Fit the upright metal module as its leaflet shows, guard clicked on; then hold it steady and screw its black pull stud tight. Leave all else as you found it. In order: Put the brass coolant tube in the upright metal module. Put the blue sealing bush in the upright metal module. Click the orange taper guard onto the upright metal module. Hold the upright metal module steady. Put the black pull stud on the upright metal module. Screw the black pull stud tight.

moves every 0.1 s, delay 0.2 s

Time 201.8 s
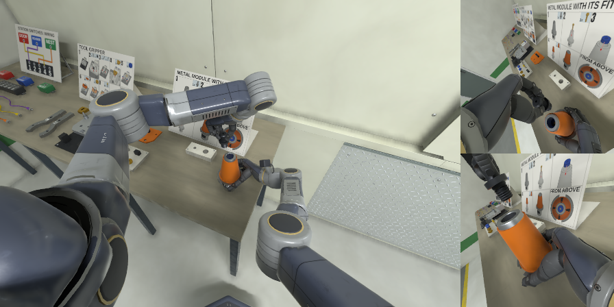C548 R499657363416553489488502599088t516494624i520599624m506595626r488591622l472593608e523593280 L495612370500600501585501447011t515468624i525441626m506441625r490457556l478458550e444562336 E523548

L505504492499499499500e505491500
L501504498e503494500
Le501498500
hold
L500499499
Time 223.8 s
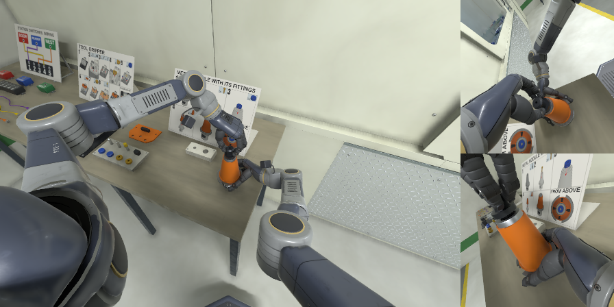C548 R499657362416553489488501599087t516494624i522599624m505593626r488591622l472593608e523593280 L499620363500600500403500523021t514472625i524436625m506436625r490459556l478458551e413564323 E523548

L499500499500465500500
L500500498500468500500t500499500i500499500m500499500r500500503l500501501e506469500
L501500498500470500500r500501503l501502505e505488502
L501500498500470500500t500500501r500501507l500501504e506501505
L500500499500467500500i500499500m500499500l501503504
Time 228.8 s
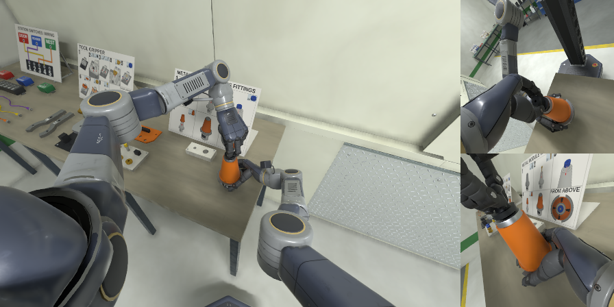C548 R499657362416553489488501599087t516494625i523599624m505593625r488591622l472593608e523594280 L499621363502600499456501590012t515466624i524439625m506439625r490457556l478458551e439564334 E523548

L502499498500499502500t498486496i499507498m500507497
L502499498500484502500t499495498i500503499m500503499
L502499497500467501500t500501500i500499500m500499500
L502499497500454501500t500502500i500497500m500498500
L501499498500447501500t501502500i499496500m500496500
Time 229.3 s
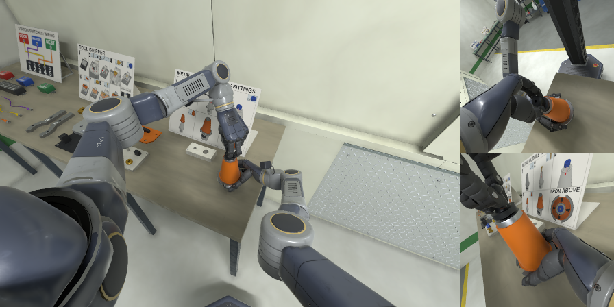C548 R499658362416553489488501599087t516494625i523599624m505593625r488591622l472593608e524594280 L499622363501600500453500588013t515467624i524439625m506439625r490457556l478458551e437569333 E523548

L500499497500445500500e453507474
L499499497500446500500
L499499498500451500500e468488480
L501499498500457500500
L501500498500462500500t501499499
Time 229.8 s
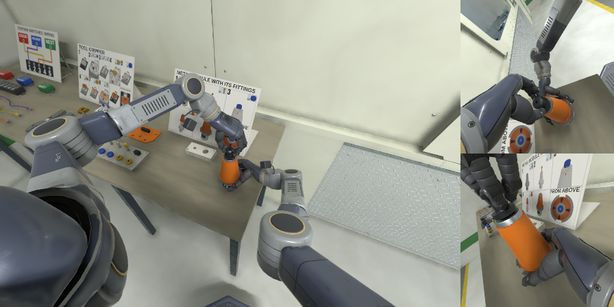C548 R499657362416553489488501599086t516494625i523599624m505593625r488591622l472593608e523594280 L499621363500600500400500508021t514472624i523435625m506435625r490457556l478458551e413572322 E523548

R498501499 L500500498501464500500e494471498
L500499499500465500500t501498499
L501499499500465500500
L501500499500463500500t500499500
Re502500500 L501499499500460500500e518499514
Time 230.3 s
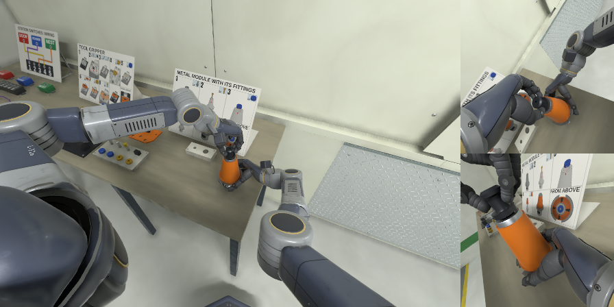C548 R499657363416553489488501599086t516494625i523599624m505593625r488591622l472593608e523594280 L499621363499600500421499439021t515471623i523435625m506435625r490457556l478458551e406559318 E523548

L501499499500457500500
L500500500500452500500t500500501e536504523
Ri497464500m502493500 L500500500500447500500
L500500500500445501500e555508525
L501500499500444501500t501500500i500503500m500504500r500503510l501503509
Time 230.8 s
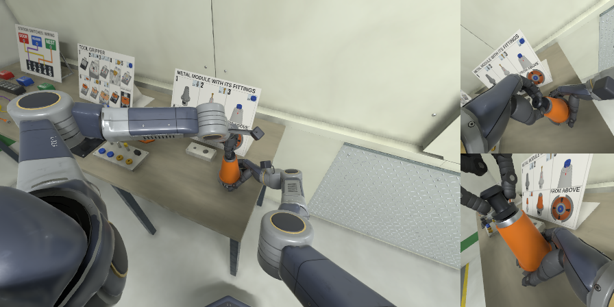C548 R499657362416553489488501599087t516494625i523599624m505593625r488591622l472593608e524594280 L499621363501600499486500401020t515470624i523435625m506435625r490457556l478458551e417559326 E523548

L500500498499444501500e554497516
Re503501501 L499500497498445501500e552477511
L499499498499449502500i500503500m500499500e545470506
L500499498499462501500i500503500e536472502
L501498499500496500500i500501500e514468498
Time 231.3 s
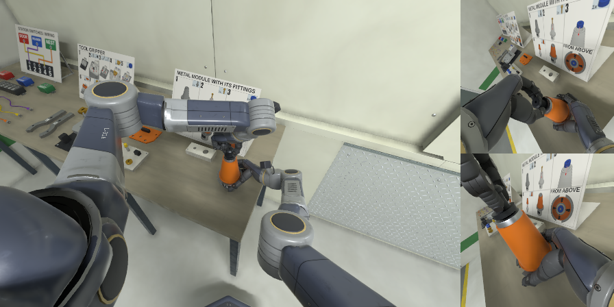C548 R499658362416553489488501599087t516494625i522599624m505592625r488591622l472593608e523593280 L499621363501600500578499437018t515471624i523438625m506438625r490460565l479462559e444558336 E523548

L500499499500528500500t500493498i500502499m500504499r500500499l500499499e492472496
L498500498499546501500t501485496i499505498m500509497r500500497l500500498
L499499498499553500500t502481494i499508497m500511496l501500497
L500499499500555500500t501483494r500500497l501500497
L500499499500555500500t499484495i499509498r500500497
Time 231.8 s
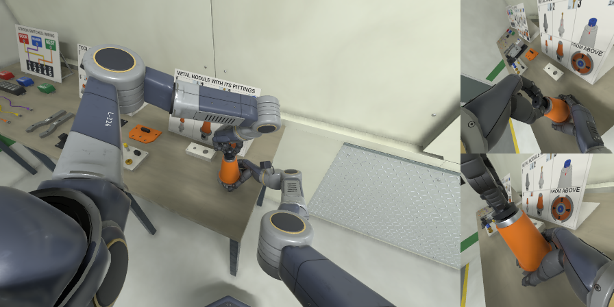C548 R499657362416553489488501599087t516494625i522599624m505593625r488591622l472593608e523593280 L499621363500600500573500431015t516468624i524439625m506438625r490460565l479461559e446544335 E523548

L500499499500555499500l501500497e444503480
L500499499500554499500r500500497l500500498e445510477
L500499499500548499500i498507497l500500498e456518479
L500499499500541499500r500499497l500500498
L501499499500537499500
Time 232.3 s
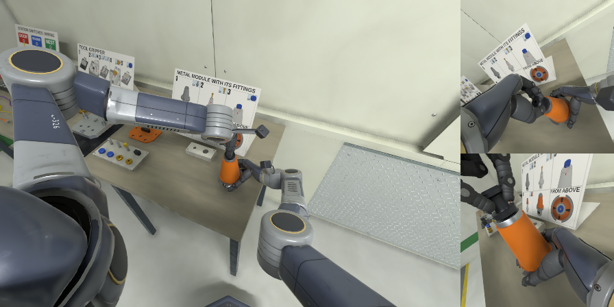C548 R499657362416553489488501599087t516494625i522599624m505592625r488591622l472593608e523593280 L499621363499600500478499402012t517467624i524440625m506439625r490460561l479461555e420543326 E523548

L501499499500534500500r500499498l500499498
L501499500500531500500
L501499500500530500500
L501499500500531500500t499483494r500499499l500499499e495524500
L501499500500534500500
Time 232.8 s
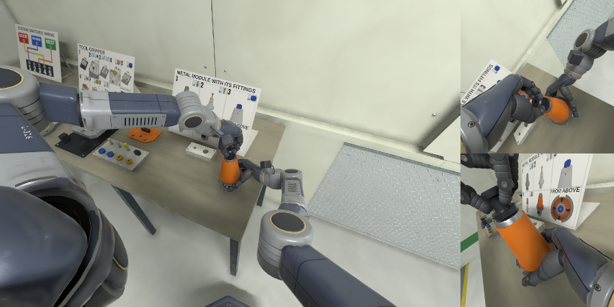C548 R499657362416553489488501599087t516494625i522599624m505592625r488591622l472593608e523593280 L499621363499600500421499438013t516467624i523440624m506439625r490459558l479460552e409546319 E523548

L501499500500536499500
L501499500500540500500r500499499l500499499e516531512
L501499500500547501500
L502499499500553501500e540512525
L502499499499556500500
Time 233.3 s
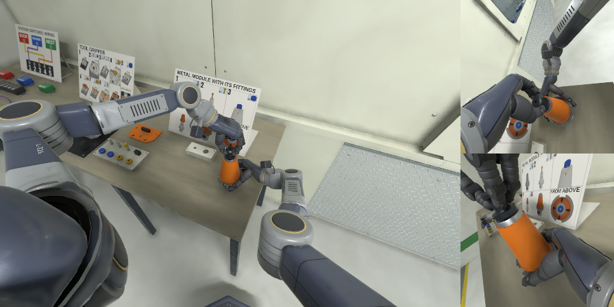C548 R499657363416553489488501599087t516494625i522599624m505592625r488591622l472593608e524593281 L499621363500600501400500499012t517467624i523440624m506439625r490458557l478459551e411562321 E523548

L502499499499554501500e556499526
L502499498500549501500
L502498498500538501500
L502498498500519501500t497483494m500507497r499499500
L502498498500506501500e511508502
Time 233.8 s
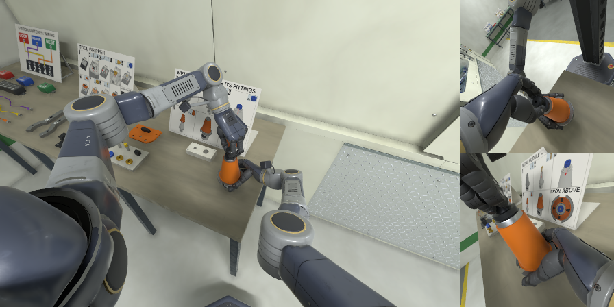C548 R499658362416553489488501599087t516494625i522599624m505592625r488591622l472593608e524593280 L499622363501600500442500582012t517467624i523440624m506439624r490458556l478458550e434565333 E523548

L501498498500498501500t497487496i499505499m500505498e502512499
L502499498500482501500t499496499i500502500m500502500r501500500e486512495
L502499498500465501500t500501500i500499500m500499500r501501500
L501499498500453501500t501502500i500498500m500498500
L500499498500447501500t501501500i500497500m500497500e453508477
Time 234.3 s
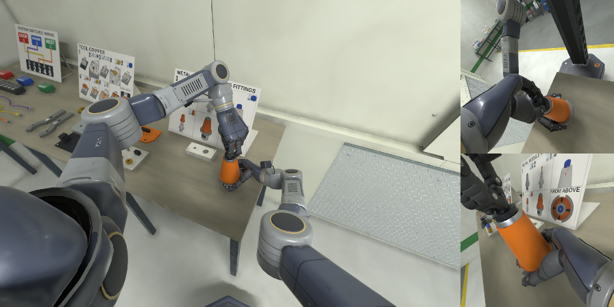C548 R499657362416553489488501599087t516494625i522599624m505592625r488591622l472593608e523593280 L499621363501600500447500585014t516468624i524439625m506439625r490457556l478458550e436569333 E523548

L500499498500445501500
L500499497500446500500i500499500e461497476
L500500497500452499500t501499499
L500499498500458499500t502498499e480485487
L500499499500461500500
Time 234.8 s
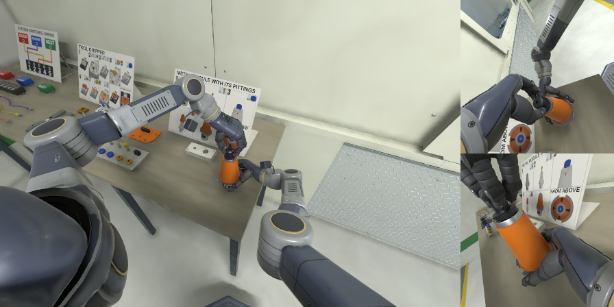C548 R499657362416553489488501599087t516494625i522599624m505592625r488591622l472593608e523593280 L500621363499600500400499505021t516472624i524436625m506436625r491458556l478458550e412572321 E523548

Rt498541501m503494500 L501500499500464500500e496470500
L501500498500466500500
L500500498500466500500
L500500499500464500500
Re502501499 L500499500500461500500e518499514
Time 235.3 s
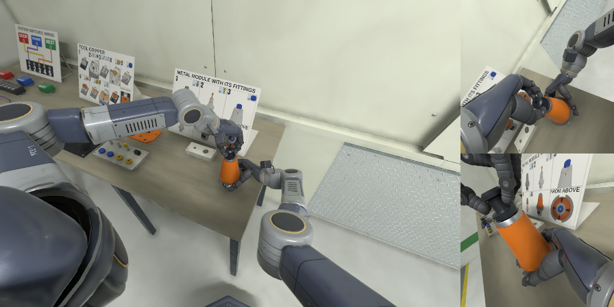C548 R499657363416553489488501599087t516494625i522599624m505593625r488591622l472593608e523593280 L499621363500600500421500438019t518471624i524436625m506436625r491458556l478458550e406560318 E523548

L501499500500458500500t499500500
L501499500500452500500e538505524
L501500500500446500500
L500500500500444501500e555508525
L500500499500444501500t498503501i500504500m500505500r499502510l501503509
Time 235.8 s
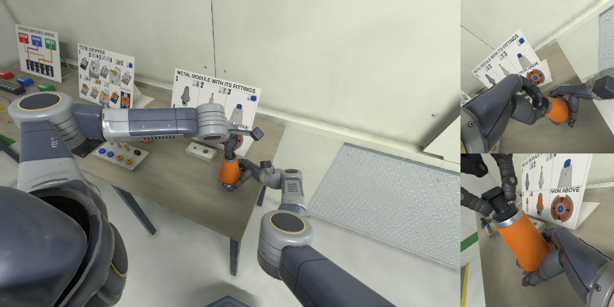C548 R499657363416553489488501599087t516494625i522599624m505593625r488591622l472593608e523593280 L500621363501600499486500401019t517470623i524436625m506436625r491458556l478458550e418560326 E523548

L500500498500444501500e555495516
L499501497499446501500e551477512
L500499498499450501500t500496499i499500500m500502499e544471506
L501499498499458501500t501488497i499503498m500505497r500500498l500499499e535475502
L501498498499476500500t501481494i499507497m499508496r500500497l501500497
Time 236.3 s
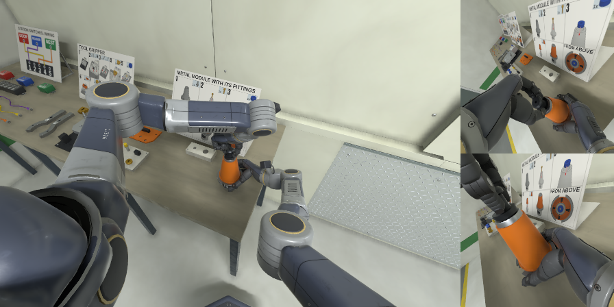C548 R499658362416553489488501599087t516494625i522599624m506593625r488591622l472593608e523594280 L499622363501600501578500438019t515474624i524439625m506438626r490460565l479462559e444559336 E523548

Lt501483495i499509497m499509496l501499497
Lm499510495r500500497l501499497
L500498498500500500500m500510496r500500497
Lt502485495i498509497l500500498
Lr500499497l500500498
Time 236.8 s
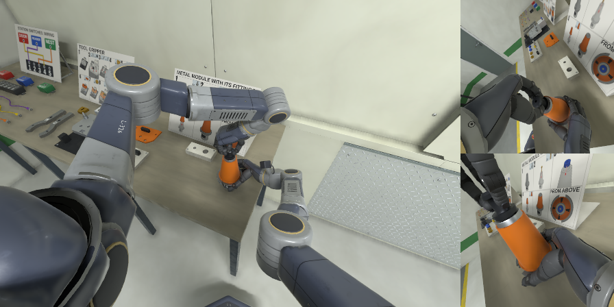C548 R499657362416553489488501599087t516494625i522599624m506593625r488591622l472593608e523593280 L499621363500600500596500472013t515467623i524439625m506439625r490460563l479461557e453553336 E523548

Lt502482494i498511497m499511495l500500498
L500499499t502480493i498512496m499512494r500499497l500499498e503495500
L500500499500503500500r500499497l500499498e503489499
L500500499500512500500e497485498
L500501499500524499500t503479492l500499499
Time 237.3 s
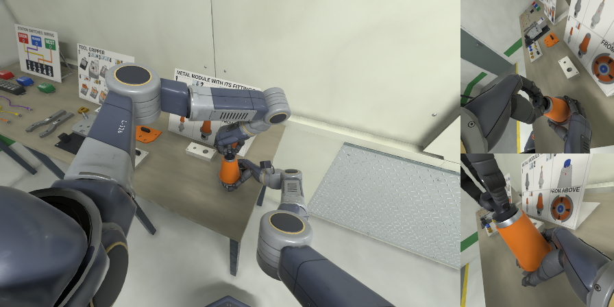C548 R499658362416553489488501599087t516494625i522599624m506593625r488591622l472593608e523593280 L499622363500600500596500473013t515467623i524440625m506439625r490459559l478460553e454552336 E523548

L500502499500538499500r500499499l500499499e480488497
L500503499500549500500
L500504500499553500500
L500504500499554500500
L501505499500554499500e453493484
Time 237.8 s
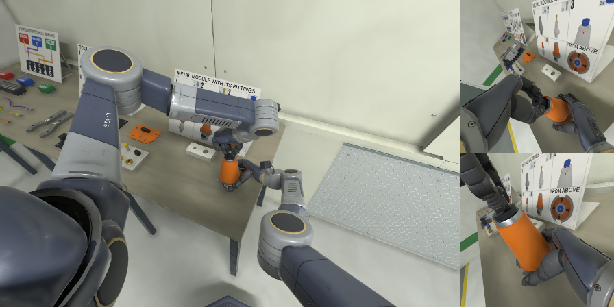C548 R499658363416553489488501599087t516494625i522600624m506593625r488591622l472593608e523594280 L499622363500600501568501426012t517467623i524440625m506440624r490458556l478458551e445544335 E523548

L501506499500554499500e452501481
L501506499499551500500e450516480
L501507498499548500500
L501507498499541500500t501479492m500510496r500499500
L501507498499534500500e484504490
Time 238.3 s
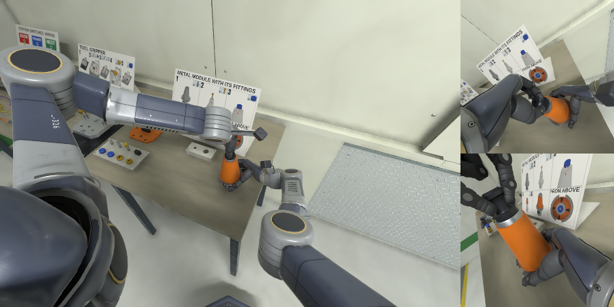C548 R499657363416553489488501599087t516494625i522600624m506593625r488591622l472593608e524594281 L499622363499600500476500403012t517467623i524440625m506440624r490458556l478458551e420543326 E523548

L501508498499530499500
L501508498499528499500
L501508498499528500500
L501509499499528500500
L501509499499528500500
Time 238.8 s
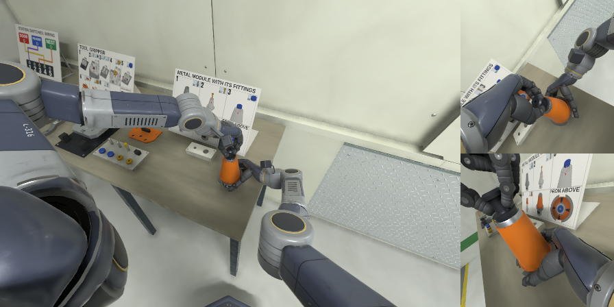C548 R500657363416553489488501599087t516494625i522600624m506593625r488591622l472593608e524593281 L500622363500600500422500437012t516468623i524441624m506440624r490457556l478458551e411544320 E523548

L500509498499531501500e502537504
L500510498499536501500e509535507
L500511498499541500500e518531512
L500511498499547500500e529523518
L500511498499551501500e541517523
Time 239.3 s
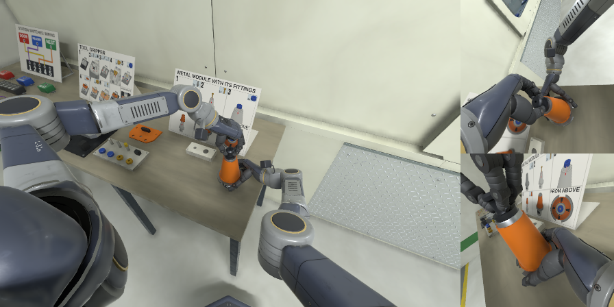C548 R499657363416553489488501599087t516494625i522600624m506593625r488591622l472593608e524593281 L500622364500600501402500483012t516468623i524441624m506441624r490457556l478458551e410561322 E523548

L500510498499550501500e546510523
L500510498499546501500e545503519
L499510497500542501500e543499516
L499509497500538501500
L498509498500533502500
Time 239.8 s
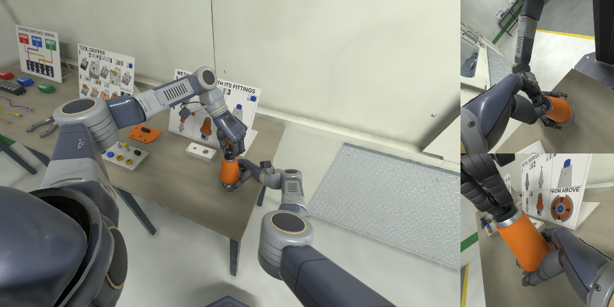C548 R499657363416553489488501599087t516494625i522600624m506593625r488591622l472593608e523594281 L500623363501600500429501570011t522468623i524441624m506444623r490457556l478458551e429566332 E523548

L498509498500529502500
L497509498500524502500
L497509499500518501500
L497509499500511501500
hold
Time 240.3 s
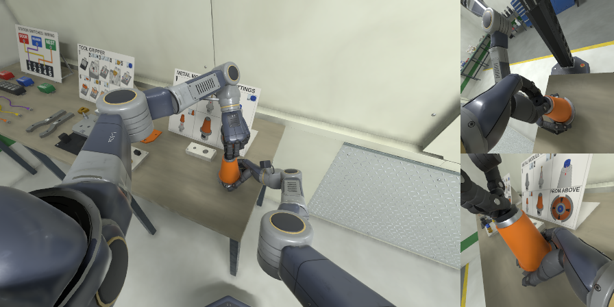C548 R499657363416553489488501599087t516494625i522600624m506593625r488591622l472593608e523593280 L500623363501600500478500598008t528467623i523440624m506447622r490457556l478458551e446564336 E523548

Rt499541501i497464500m502493500
hold
Lt496482494i499510497
L497507499501497501500t496492498i500504499m500501499
L497504499501491501500t500501500i500499500m500499500e491499499
L496501499500488500500t499502500i500498500m500498500
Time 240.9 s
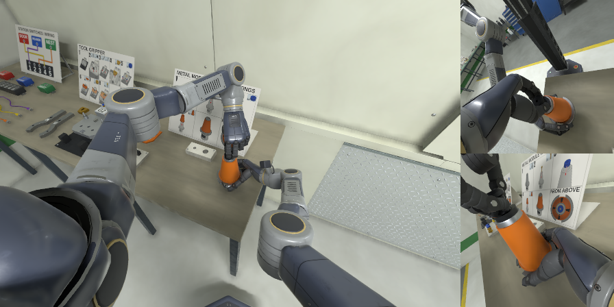C548 R499657363416553489488501599087t516494625i522600624m505593626r488591622l472593608e523593281 L500623363501600500487501599008t528467622i523440624m506447622r490457556l478458551e449564336 E523548

L496499499500487500500t500502500i500496500m500497500
L497498499500488501500t500503500i500496500m500496500
L497498498500490501500t495509501i500490501m500485502r500501502l500501501
R498500499 L498498498500494500500t491509501i500492501m501481502r500502506l501502505
R498498499t499537502i498472502m502494500 L499498499t490506501m501483502r500501504l500501504
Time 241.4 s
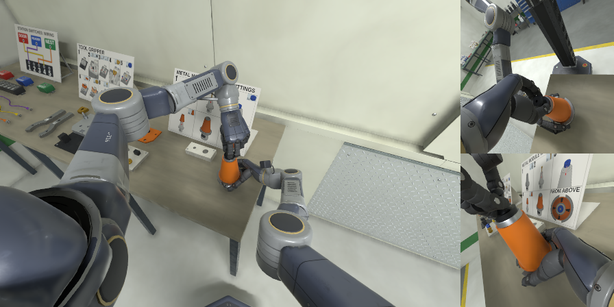C548 R499657362416553489488501599087t516494625i522600624m505593626r488591622l472593608e522593280 L500622363500600500468500595014t528470623i523437624m506444622r490457556l478458551e443564335 E523548

R498496499t499517502i499486502m501497500 L500492499500497500500t492503501i500498500m500494501r500503504l501502504
R498494499t501500500i500500501m501500500 L500483499500493500500t495501501r500502504l501501504
Rt501498499i500501500m500502500r500502500l500502499 L498474498500488500500l501501504e488489498
R498494499t501497498i500501500m501503500r500504500l500503499 L495466496500484500500t498500500e481484496
R499494498t501496498i500502500m501504500r500505500l500504498 L488464495500483500500r500500502e473484492
